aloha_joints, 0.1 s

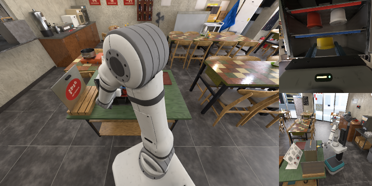R joints -26 10 138 -109 53 -33, 542 49 255, 81 -44 -38, 47 88 -1, 59. Torso joints 479. Base. Head -25 45. Camera -2 116 713, 64 -30 -71, -42 -91 0
[-0.454, 0.178, 2.412, -1.901, 0.917, -0.574, 0.53, 0.479, 0.000, 0.000, 0.000, -0.437, 0.784]

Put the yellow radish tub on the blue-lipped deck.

[-0.380, 0.225, 2.352, -1.971, 0.878, -0.563, 0.48, 0.479, 0.000, 0.000, 0.000, -0.435, 0.785]
